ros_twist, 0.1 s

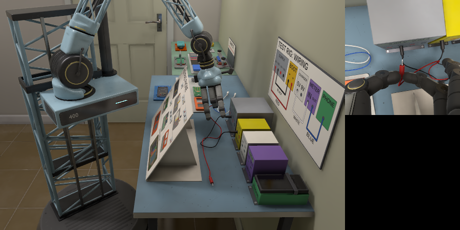R 387 494 104, 24 16 -96, 68 -73 5, 3, tips 0 -16 158, 30 96 176, 0 11 160, -30 95 176. Base. Camera 1170 -339 683, -70 53 -49, 60 80 1

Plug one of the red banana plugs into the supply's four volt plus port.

twist: {linear: {x: -0.038, y: 0.042, z: -0.103}, angular: {x: -0.55, y: 0.22, z: 0.17}}
gripper: {position: 0.000}
thumb: {thumb_x: 0.000, thumb_y: 0.000, thumb_z: 0.000}
index: {index_x: 0.000, index_y: 0.000, index_z: 0.000}
middle: {middle_x: 0.000, middle_y: 0.000, middle_z: 0.000}
ring: {ring_x: 0.000, ring_y: 0.000, ring_z: 0.000}
cmd_vel: {linear: {x: 0.000, y: 0.000}, angular: {z: 0.00}}
